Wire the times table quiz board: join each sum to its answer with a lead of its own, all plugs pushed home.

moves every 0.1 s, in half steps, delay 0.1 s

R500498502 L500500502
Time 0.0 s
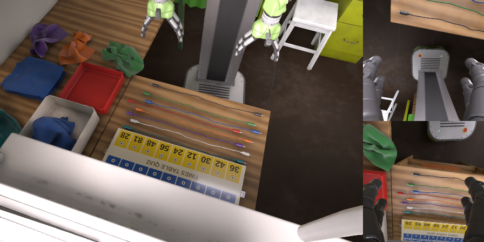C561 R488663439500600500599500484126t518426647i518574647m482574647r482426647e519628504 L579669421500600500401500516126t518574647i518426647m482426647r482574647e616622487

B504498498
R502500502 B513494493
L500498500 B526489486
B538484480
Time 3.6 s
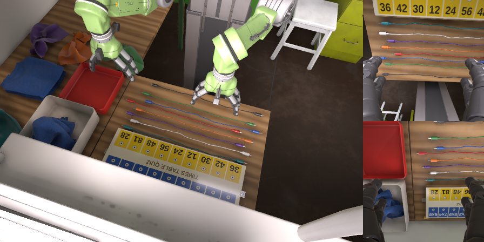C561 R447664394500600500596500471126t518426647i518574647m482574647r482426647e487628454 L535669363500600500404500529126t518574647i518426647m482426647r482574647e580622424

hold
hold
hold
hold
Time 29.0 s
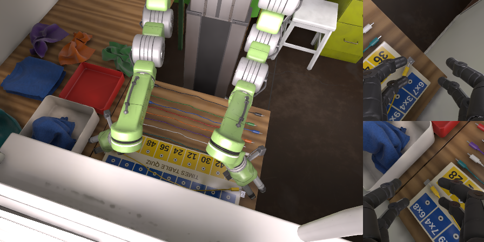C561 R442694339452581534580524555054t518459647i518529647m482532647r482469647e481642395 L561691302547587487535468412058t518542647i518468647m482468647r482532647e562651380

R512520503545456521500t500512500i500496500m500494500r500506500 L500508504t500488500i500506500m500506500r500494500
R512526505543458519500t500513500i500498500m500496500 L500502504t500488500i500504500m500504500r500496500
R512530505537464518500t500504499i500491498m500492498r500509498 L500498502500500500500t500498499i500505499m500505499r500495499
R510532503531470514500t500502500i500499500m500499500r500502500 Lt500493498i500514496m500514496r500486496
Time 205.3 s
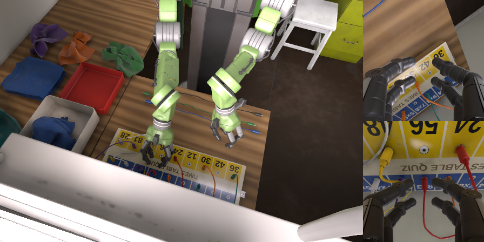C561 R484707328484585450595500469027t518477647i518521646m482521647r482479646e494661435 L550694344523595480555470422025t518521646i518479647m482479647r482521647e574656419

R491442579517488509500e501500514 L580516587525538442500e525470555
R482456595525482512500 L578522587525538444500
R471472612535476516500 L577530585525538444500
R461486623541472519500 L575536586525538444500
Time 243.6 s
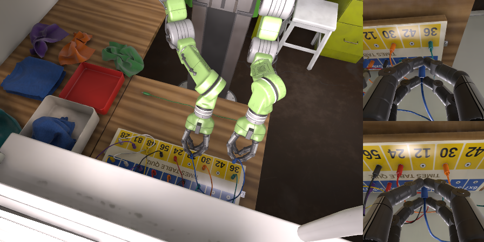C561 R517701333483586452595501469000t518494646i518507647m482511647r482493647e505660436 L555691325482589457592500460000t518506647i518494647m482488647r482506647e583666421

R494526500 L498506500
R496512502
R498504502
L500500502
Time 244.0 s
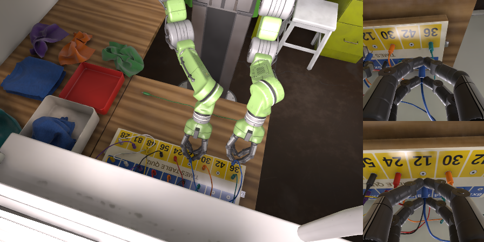C561 R516707332484586451595500469000t518494646i518507647m482511647r482493647e505661437 L554693324482588457592500460000t518506647i518494647m482488647r482506647e583667421

hold
L500498504
hold
hold
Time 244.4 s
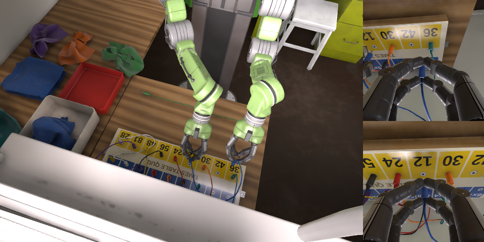C561 R516707332484586451595500469000t518494646i518507647m482511647r482493647e505662437 L554693324482588457592500460000t518506647i518494647m482488647r482506647e583667421

hold
hold
hold
hold
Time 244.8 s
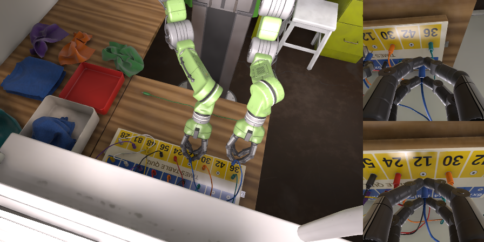C561 R516707332484586451595500469000t518494646i518507647m482511647r482493647e505662437 L554693325482588457592500460000t518506647i518494647m482488647r482506647e583667421

R498504502498500500500
R498510504494500500500
R498518504494498502500
R498520504494498502500
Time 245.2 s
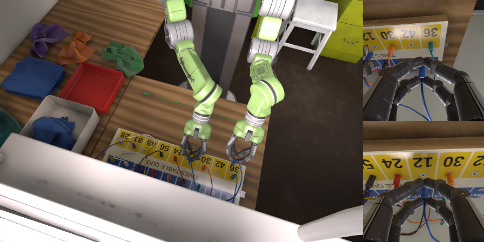C561 R516709332484585449595500469000t518494646i518507647m482511647r482493647e505662438 L554693325482588457592500460000t518506647i518494647m482488647r482506647e583667421

R498518502
R498516502
R498512502
R498510502
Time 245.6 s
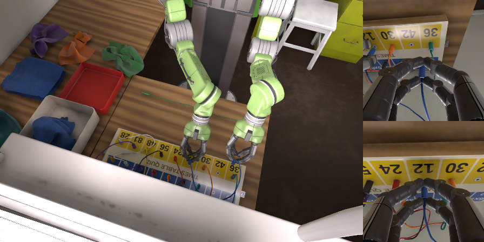C561 R516713332483584448595500470000t518494646i518507647m482511647r482493647e504663439 L554693325482588457592500460000t518506647i518494647m482488647r482506647e583667421

hold
hold
hold
hold
R498508504
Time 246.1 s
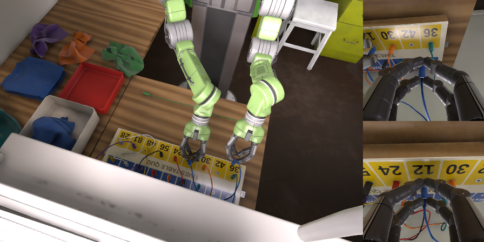C561 R516713332483583447595500470000t518494646i518507647m482511647r482493647e504664439 L554693325482588457592500460000t518506647i518494647m482488647r482506647e583667421

R500516506
R500524508
R500530506
R498536508
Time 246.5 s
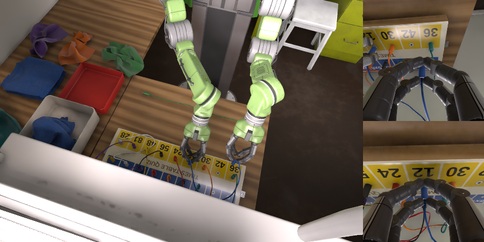C561 R516715332483583447595500470000t518494646i518507647m482511647r482493647e504664440 L554693325482588457592500460000t518506647i518494647m482488647r482506647e583667421

R499540510
R499538510
R498530508
R498520506
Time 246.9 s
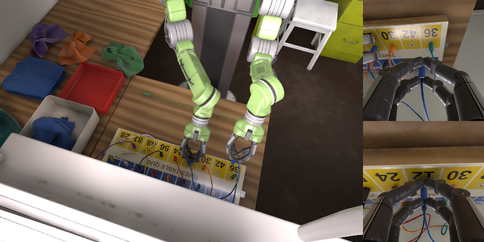C561 R516717333483582445595500470000t518494647i518507647m482510646r482492646e504664440 L554692325482588457592500460000t518506647i518494647m482488647r482506647e583667421

R498508504
R498498502
R498490502
R498490502
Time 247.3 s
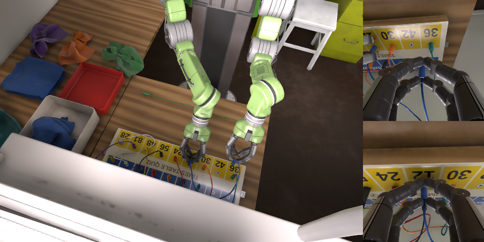C561 R516716333483583447595500470000t518494646i518507647m482510647r482492646e504664440 L554693325482588457592500460000t518506647i518494647m482488647r482506647e583667421

hold
hold
hold
hold
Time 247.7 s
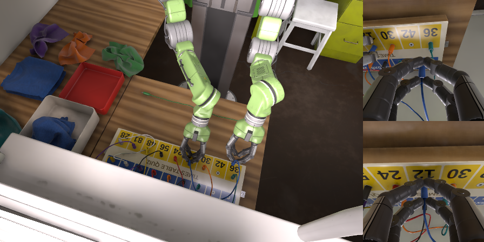C561 R516716333483584448595500470000t518494647i518507647m482510647r482493647e504664439 L554693324482588457592500460000t518506647i518494647m482488647r482506647e583667421

L487498489498498502500
Rt500499499i500500499m500497498r500502498 L472498474498496502500
Rt500491500i500508500m500505499r500493499 L453496451496492502500
R498494502t500486500i500513500m500510499r500487499 L440498434494488502500
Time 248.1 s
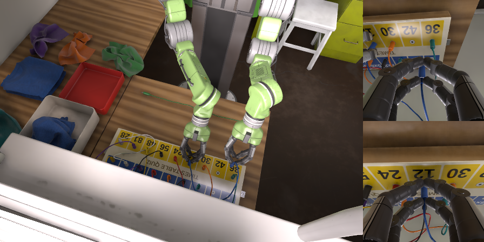C561 R516715333483584448595500470000t518494646i518507646m482510647r482493647e504664439 L552693322481588456592500461000t518506647i518494647m482488647r482506647e582666418

R500490506t500487500i500513500m500511500r500486500 L438510434494488502500
R501484510i500508500r500491500 L444526443494492502500
R505468518t500497500r500496500 L464544464494496502500
R508450526m500501500 L483556483
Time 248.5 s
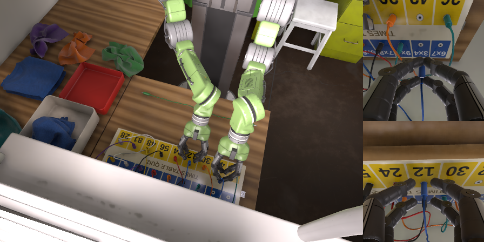C561 R516713333483584448595500470024t518480646i518520646m482520646r482480646e504664440 L540695308484587453595500468000t518506647i518494647m482488647r482506647e576663408

R506434530 L494552498498498500500
R499426522502498500500 L498538502
R482436493504496498500 L500524504
R462450462508492498500 L500510502
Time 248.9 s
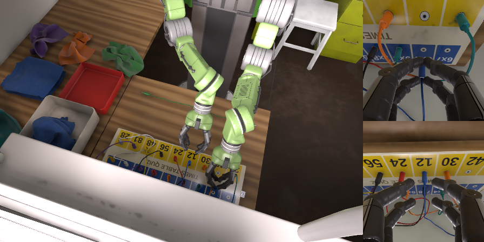C561 R517701338484584448596500470026t518479646i518521646m482521646r482479646e504663443 L538705306484586451595500469000t518506647i518494647m482488647r482506647e575663408

R444466437510490497500
R439474428510490497500
R448484441508492500500 L500500502
R466488462506494500500
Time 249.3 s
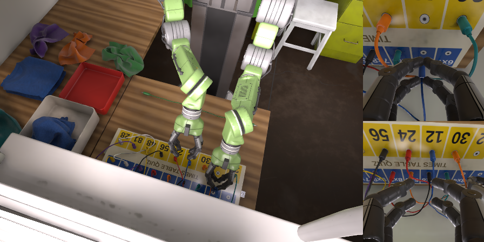C561 R507693327489587452597500476026t518479646i518521646m482521646r482479646e502657431 L538707306484586451595500469000t518506647i518494647m482488647r482506647e575664408

R483494485
hold
hold
hold
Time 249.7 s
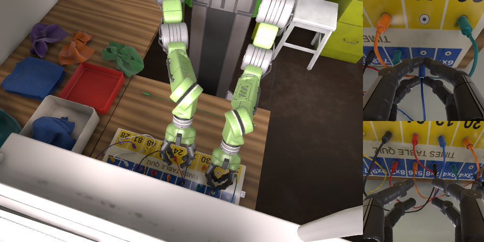C561 R503692321490588454598500479026t518479646i518521646m482521646r482479646e500654425 L538707306484586451595500469000t518506647i518494647m482488647r482506647e575664408

hold
hold
R500498502 L498498502
hold
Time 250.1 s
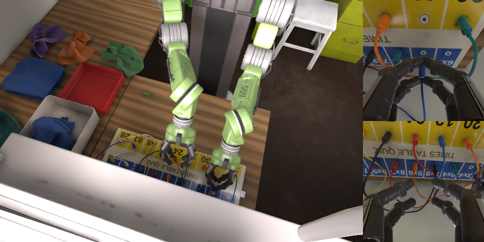C561 R503692321490588454598500479026t518479646i518521646m482521646r482479646e500654425 L538707306484586451595500469000t518506647i518494647m482488647r482506647e575664408

hold
hold
hold
L500504502
L502510502
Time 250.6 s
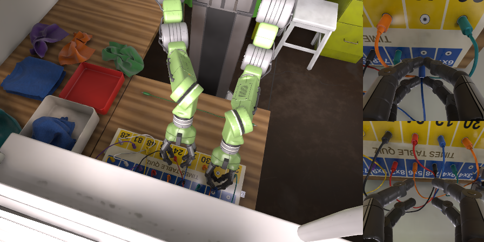C561 R503692321490588454598500479026t518479646i518521646m482521646r482479646e500654425 L538707306484586451595500469000t518506647i518494647m482488647r482506647e575664408

L504516502
L502518502498500500500
L500520502
L500518502
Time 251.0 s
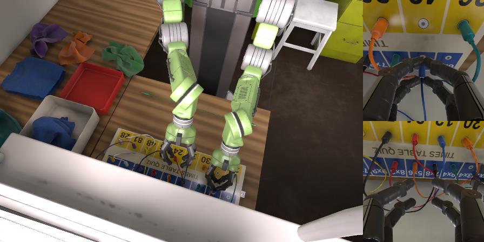C561 R503692321490588454598500479026t518479646i518521646m482521646r482479646e500654425 L538711306484585451595500469000t518506647i518494647m482488647r482506647e576664408

L500512502
L500508502
hold
L500504502
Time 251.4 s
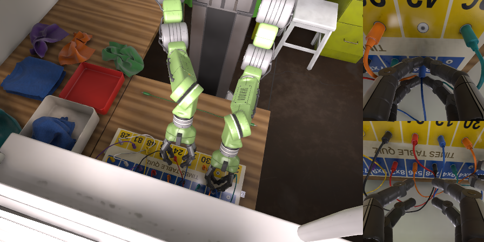C561 R503692321490588454598500479026t518479646i518521646m482521646r482479646e500654425 L538713305484585450595500469000t518506647i518494647m482488647r482506647e576665409

hold
hold
hold
L500508504
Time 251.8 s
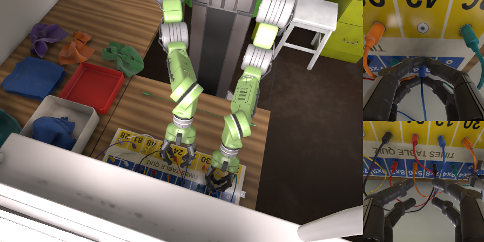C561 R503692321490588454598500479026t518479646i518521646m482521646r482479646e500654425 L538713305484585450595500469000t518506647i518494647m482488647r482506647e576665409

L500514506
L500524506
L500530508
L502534508
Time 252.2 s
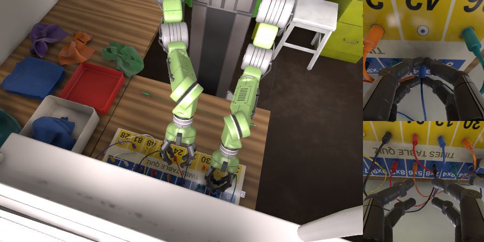C561 R503692321490588454598500479026t518479646i518521646m482521646r482479646e500654425 L538715305484585449595500469000t518506647i518494647m482488647r482506646e576665409

L503538510r500494498
L502534506
L500530508
L500518506
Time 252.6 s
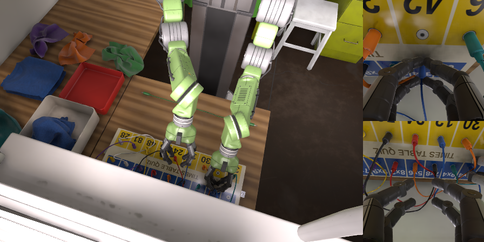C561 R503692322490588454598500479026t518479646i518521646m482521646r482479646e500654425 L538717305484584448595500469000t518506647i518494647m482488646r482506646e576665410

L500506506
L500496504
L500490502
L500490502
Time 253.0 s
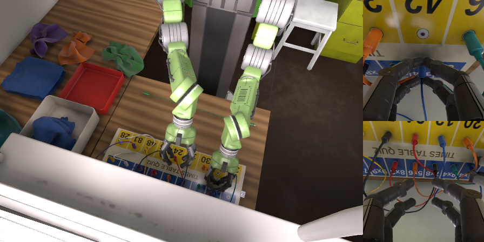C561 R503692321490588454598500479026t518479646i518521646m482521646r482479646e500654425 L538716306484585450595500469000t518506647i518494647m482488647r482506646e576665410

hold
hold
hold
R493500514502496502500 L498494500i500507497
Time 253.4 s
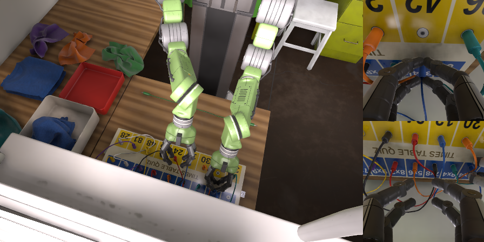C561 R503692321490588454598500479026t518479646i518521646m482521646r482479646e500654425 L538715306484586451595500469000t518506647i518494647m482489647r482506647e576665409

R484500531508494504500 Lt500500499i500502498m500503499r500499499
R469500556515490509500 L500494502t500509499i500492499m500496499r500508499
R459502577521486513500 L500492504t500514500i500486500m500491500r500514500
R446504598529480516500 L500490506t500513500i500486500m500490500r500514500
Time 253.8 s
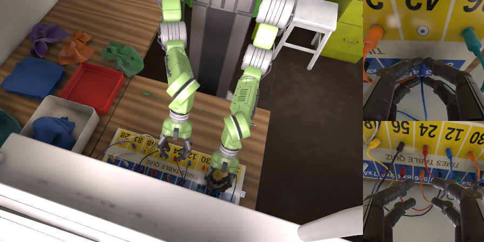C561 R499692329489591460599506485026t518479646i518521646m482521646r482479646e499655428 L538715305484585450595500469004t518511646i518491646m482487646r482509646e576665409

R441504610533478518500 L501484510m500493500
R437504616535476520500 L505470518m500497500r500504500
R437504616535476520500 L508454526
R437504616537476520500 L514440535502504496500
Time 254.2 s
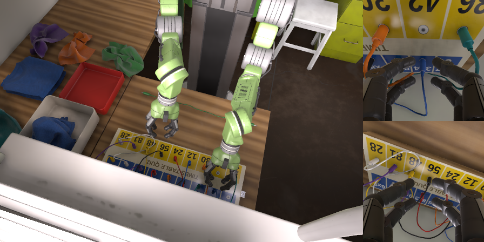C561 R486693352482596477598519504026t518479646i518521646m482521646r482479646e496657438 L539710308484585450595500469026t518521646i518479646m482479646r482521647e576665410

R439506614537478520500e493484553 L519436545505508490500e502502508
R439510612535478522500 L529444554511514479500
R441512608535478522500 L536460560516522471500
R442512606535478520500 L542478568521530459500
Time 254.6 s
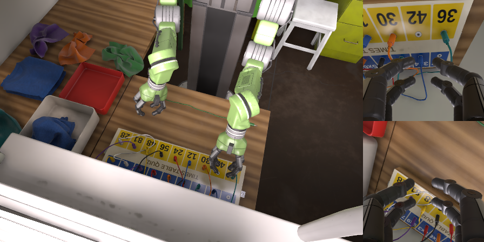C561 R473695375471595496592530525026t518479646i518521646m482521646r482479646e494655450 L544698317489589455592492462026t518521646i518479646m482479646r482521647e577666414

R444514604535478520500 L546492571525536450500
R448520597531480518500 L548500571527538446500
R453526589527482516500 L546502571529540446500
R462528572523486513500 L547504573529540444500
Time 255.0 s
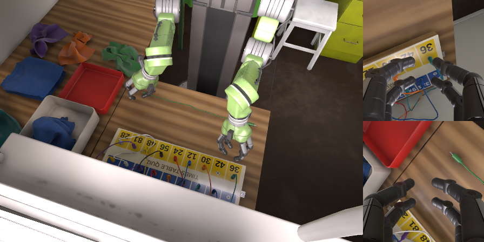C561 R462698396458590511583533546026t518479646i518521646m482521646r482479646e494654463 L554697332511595470573472438026t518521646i518479646m482479646r482521647e577664416

R471526556519490511500 L547504573529540444500
R482520533510494507500 L544508571529540444500
R491514519504496504500 L542514572529540444500
R498508508 L542520572527540444500
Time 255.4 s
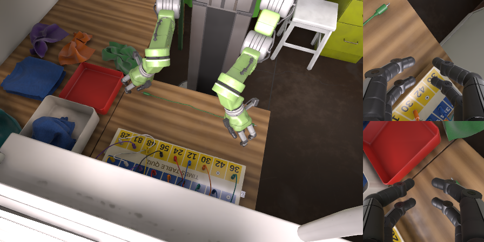C561 R456703406452586517577532554026t518479646i518521646m482521646r482479646e494655471 L564698347540590481539465415026t518521646i518479646m482479646r482521647e577662422

R500502504 L542524572527540444500
L540530572527540444500
L538534572527538444500
L536538570525536446500
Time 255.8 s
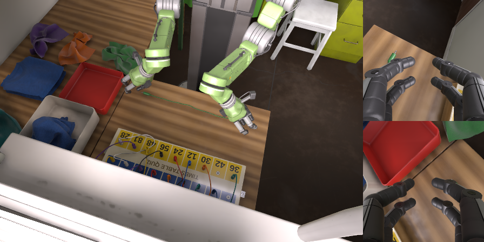C561 R456704406452586517577532555026t518479646i518521646m482521646r482479646e494656472 L572702362566572481500474403026t518521646i518479646m482479646r482521647e580661431

L534540564523534452500
L531542554520528461500
L525538545516522469500
L516530531511514479500
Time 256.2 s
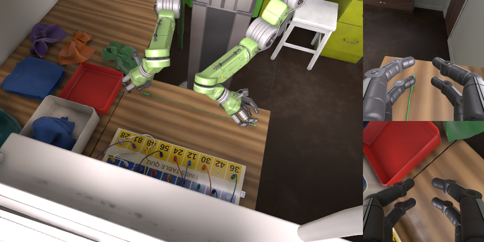C561 R456704406452586517577532555026t518479646i518521646m482521646r482479646e494656472 L579710374581552474473494404026t518521646i518479646m482479646r482521647e585662439

L509522519505508490500
L504512508
hold
hold
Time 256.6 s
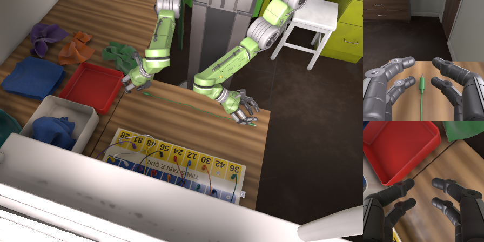C561 R456704406452586517577532555026t518479646i518521646m482521646r482479646e494656472 L581714377583547471467499405026t518521646i518479646m482479646r482521647e587663441

L500500502500500500500
Lt500498500i500502500m500503500r500497500
L500510504t500495500i500505500m500505500r500495500
L500522504
L500536504t500499500i500501500m500501500r500499500
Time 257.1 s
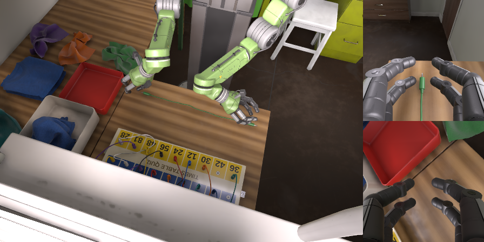C561 R456704406452586517577532555026t518479646i518521646m482521646r482479646e494656472 L581715377583547471468500405022t518519646i518480646m482481647r482519647e587663441

L500544504502500500500t500494498i500509497m500510497r500490497
L500542502t500499500i500502500m500501500r500499500
L500536502t500495498i500508497m500508497r500492497
L500524502t500502501i500498501m500497501r500503501
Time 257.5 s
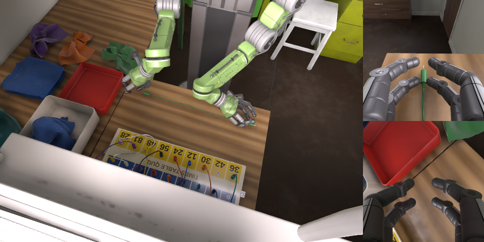C561 R456704406452586517577532555026t518479646i518521646m482521646r482479646e494656472 L581723377584547472468501405011t518514645i518487645m482488645r482512645e585666439

L500514502
Li500496502
hold
L502502502m500497502r500504502
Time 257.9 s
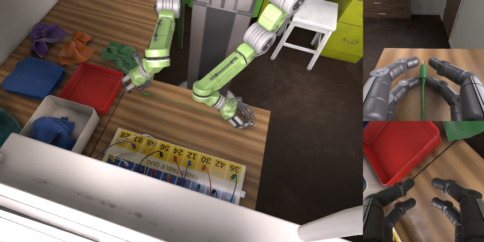C561 R456704406452586517577532555026t518479646i518521646m482521646r482479646e494656472 L581726377584547472468500405014t518515646i518486646m482487645r482513645e584667439

Lr500504502
Lt500498500i500502500m500499501r500501501
Lt500495500i500505500m500503501r500497501
hold
Lt500495500i500505500m500504500r500496500
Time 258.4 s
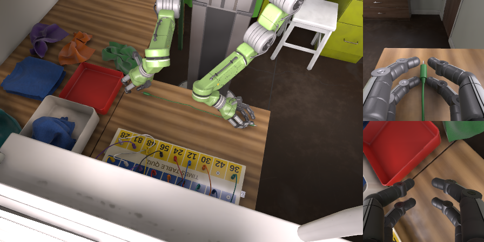C561 R456704406452586517577532555026t518479646i518521646m482521646r482479646e494656472 L580726377584547471467500405009t518512646i518488647m482487647r482512646e584667439

Lt500495500i500505500m500506500r500495500
Lt500495500i500505500r500494500
Lt500495500i500505500m500506500
Lt500499500i500501500m500503499r500498499
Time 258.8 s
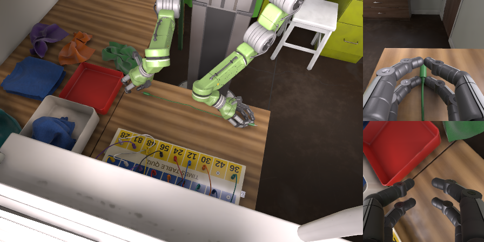C561 R456704406452586517577532555026t518479646i518521646m482521646r482479646e494656472 L580726378584547471467500405000t518507647i518493647m482489648r482510647e584667439

Lt500497498i500505497m500507497r500494497
hold
Lt500496498i500506497m500509497r500492497
R502500500 L502498500t500496499i500506498
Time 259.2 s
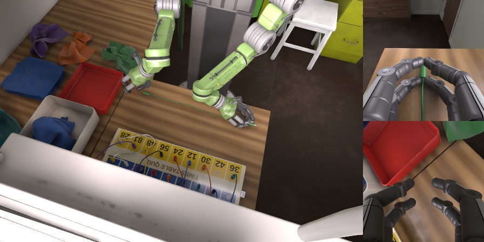C561 R456704406452586517577532555026t518479646i518521646m482521646r482479646e494656472 L581726378584547472468501405000t518506646i518493646m482490647r482509647e584667439

R504500502502500502500 L502492500
R506500504 L502480498498498502500
R506500506502498502500 L500470500496494506500
R508502505504496502500 L496466500491488515500
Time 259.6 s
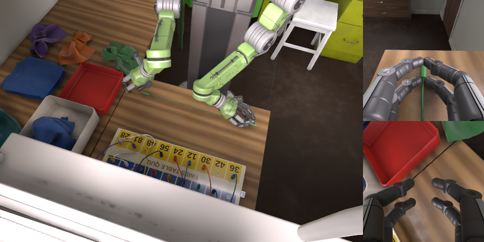C561 R456704406451585518577532555026t518479646i518521646m482521646r482479646e494655472 L581724377583548472468500405000t518506647i518493647m482491647r482509647e585666439

R508504507504496502500 L492468498487482523500
R508502507504498502500 L490472495484474533500
R510504507504498502500 L488478493481466541500
R512504507508494504500 L485480491477462546500
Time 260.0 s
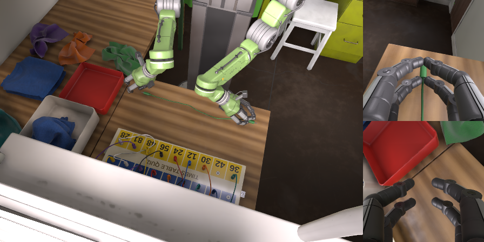C561 R458704408449584519575532558026t518479646i518521646m482521646r482479646e494655472 L579718377576561479484486402000t518506647i518493647m482491647r482509647e587665440

R515504509512490507500 L483482491477462546500
R519504511521484511500 L484484493477462546500
R525508512529478514500 L482486495477462546500
R531510514539470518500 L482486495477462548500
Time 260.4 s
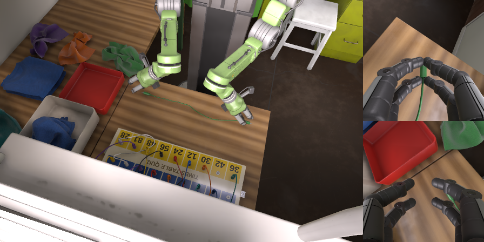C561 R461705409443578524567529568026t518479646i518521646m482521646r482479646e494654472 L575715375558580485519470407000t518506647i518493647m482491647r482509647e588665442

R533512514543466521500 L482486493477464548500
R535518516546466523500 L482486493477464546500
R533522516543468521500 L482488495479464543500
R529526514535474518500 L482490497482470537500
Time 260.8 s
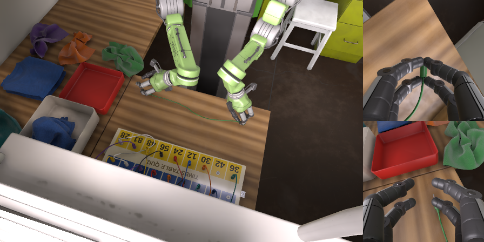C561 R467708412425559530545513588026t518479646i518521646m482521646r482479646e495652467 L570713373533593483553467422000t518506647i518493647m482491647r482509647e591667446

R523528511527480512500 L486492497486476531500
R515526509518488507500 L490496499489484521500
R506520506508494504500 L494498500495492510500
R502512504 L498498502498498504500
